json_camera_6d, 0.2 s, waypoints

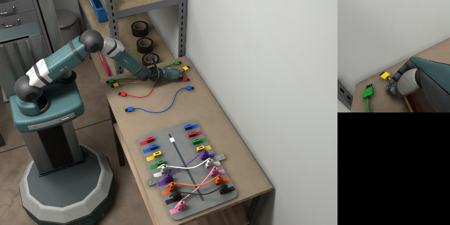R 48 -223 2054, 32 -24 92, 93 29 -25, 0, tips 16 38 124, 16 55 125, 6 44 74. Base. Camera 1434, 0 -65 -76
{"arm": {"position": [0.048, -0.223, 2.054], "rotation": [0.205, -0.928, -0.310, 0.925, 0.287, -0.248], "gripper": 0.000, "thumb": [0.016, 0.038, 0.124], "index": [0.016, 0.055, 0.125], "middle": [0.006, 0.044, 0.074]}, "base": [0.000, 0.000, 0.000]}

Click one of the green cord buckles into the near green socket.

{"arm": {"position": [0.050, -0.213, 2.046], "rotation": [0.214, -0.926, -0.313, 0.918, 0.299, -0.259], "gripper": 0.000, "thumb": [0.014, 0.039, 0.124], "index": [0.016, 0.055, 0.126], "middle": [0.006, 0.044, 0.074]}, "base": [0.000, 0.000, 0.000]}
